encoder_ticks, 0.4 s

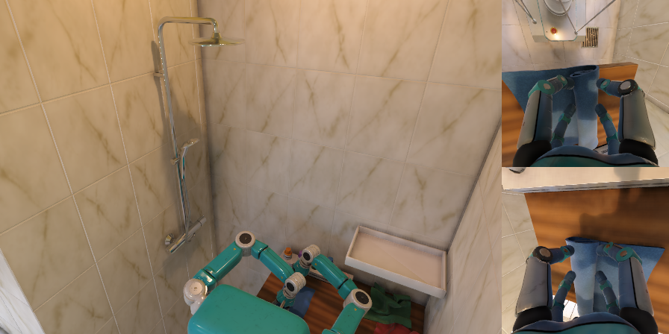R joints 81 31 -56 87 -93 86 24, 494 -16 60, 0 31 -95, -70 -68 -22, 48, tips 0 -30 123, 30 0 123, 0 31 123, -31 0 123. L joints 108 14 -81 101 -75 95 -118, 298 -16 58, 1 29 -96, -70 68 20, 48, tips 0 30 123, 30 0 123, 0 -31 123, -31 0 123. Torso joints 332. Base. Camera -615 -357 1357, 77 42 -49, 47 -88 0
2971,2399,1406,3033,989,3024,2319,48,0,-30,123,30,0,123,0,31,123,-31,0,123,3282,2205,1128,3199,1196,3132,708,48,0,30,123,30,0,123,0,-31,123,-31,0,123,332,0,0,2048

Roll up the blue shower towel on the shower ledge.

3079,2294,1332,2909,978,3129,2340,48,0,-30,124,30,0,123,0,31,123,-31,0,123,3222,2345,1177,3361,1130,3025,732,48,0,30,123,31,0,123,0,-31,123,-31,0,123,332,0,0,2048
